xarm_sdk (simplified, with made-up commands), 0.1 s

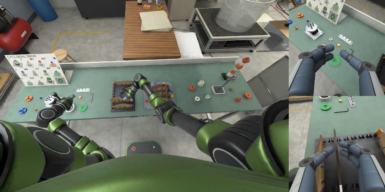R 530 171 115, 7 77 -64, 100 -6 4, 11, tips 0 -14 145, 12 13 146, -12 13 147. L 459 507 255, 63 44 -64, 57 -82 0, 13, tips 0 15 145, 12 -14 146, -12 -14 146. Base. Camera 98 -2 920, 46 -3 -89, -6 -100 0
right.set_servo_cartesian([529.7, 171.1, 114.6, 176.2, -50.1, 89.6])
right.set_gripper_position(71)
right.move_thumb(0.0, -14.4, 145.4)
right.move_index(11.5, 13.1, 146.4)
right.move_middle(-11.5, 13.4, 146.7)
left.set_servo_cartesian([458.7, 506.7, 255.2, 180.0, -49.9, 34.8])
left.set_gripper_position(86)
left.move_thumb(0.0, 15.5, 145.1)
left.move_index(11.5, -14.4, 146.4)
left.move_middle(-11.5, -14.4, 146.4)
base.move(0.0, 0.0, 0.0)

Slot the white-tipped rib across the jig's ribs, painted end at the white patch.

right.set_servo_cartesian([529.8, 170.2, 98.1, 176.0, -50.0, 89.8])
right.set_gripper_position(14)
right.move_thumb(0.0, -9.4, 145.4)
right.move_index(11.5, 8.6, 146.4)
right.move_middle(-11.5, 7.9, 146.7)
left.set_servo_cartesian([458.4, 506.7, 255.2, 180.0, -50.0, 34.8])
left.move_thumb(0.0, 15.7, 145.2)
left.move_index(11.5, -14.0, 146.2)
left.move_middle(-11.5, -14.0, 146.2)
base.move(-0.1, 0.0, 0.0)
